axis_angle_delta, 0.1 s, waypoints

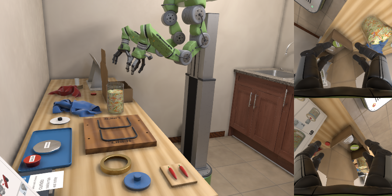R 462 -205 229, 23 27 -93, -76 65 0, 110, tips 18 -63 147, 18 63 147, -18 63 147, -18 -63 146. L 463 186 231, 23 -27 -94, 76 64 0, 57, tips 19 37 146, 18 -37 146, -18 -36 146, -18 36 146. Base. Camera 811 1545 460, -29 -91 -28, -95 30 2

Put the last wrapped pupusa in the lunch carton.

right position: 0.0 0.3 0.0; rotation: -0.99 0.12 -0.01 0.2; gripper: 11.1; thumb: 0.0 0.0 0.0; index: 0.0 0.0 0.0; middle: 0.0 0.0 0.0; ring: 0.0 0.0 0.0
left position: 0.0 0.3 -0.1; rotation: -1.00 0.01 -0.01 0.3; gripper: 5.7; thumb: 0.0 0.0 0.0; index: 0.0 0.0 0.0; middle: 0.0 0.1 0.0; ring: 0.0 0.0 0.0
base: 0.4 5.2 -0.1
